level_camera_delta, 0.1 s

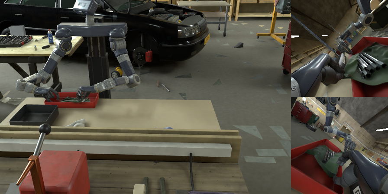R -651 868 1812, 50 86 0, 86 -50 1, 40, tips 15 19 125, 24 74 126, 6 75 125, -10 40 67, -21 39 59. L -461 842 1763, -57 80 -18, 82 57 -4, 0, tips 16 -38 125, 26 -46 124, 6 -44 123, -10 -43 56, -22 -42 51. Base. Camera 1744, 0 43 90, 100 1 0

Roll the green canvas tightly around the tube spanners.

R503505502500502499501t500500500i500499500m500500500r499500500l500500500 L500500500500500500501t502471487i494510495m498509494r500500500l500500500 B500500500
